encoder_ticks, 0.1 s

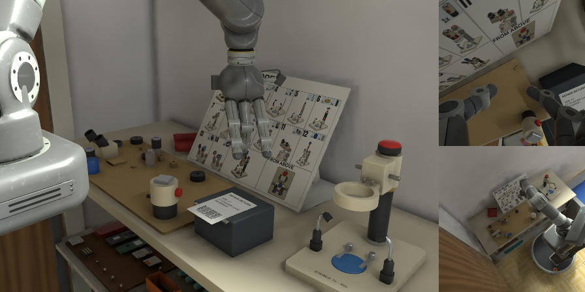R joints -35 38 -47 107 18 59 84, 579 -23 145, -1 -2 -100, -63 -78 2, 50, tips 0 -38 175, 30 124 157, 0 35 178, -30 124 157. Torso joints 733. Base. Camera -163 -633 473, 70 63 -34, 67 -74 1
1653,2480,1514,3270,2257,2716,3004,50,0,-38,175,30,124,157,0,35,178,-30,124,157,733,0,0,2048

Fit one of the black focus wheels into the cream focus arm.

1611,2488,1553,3275,2266,2680,2989,49,0,-37,175,30,124,157,0,36,178,-30,124,157,733,0,0,2048
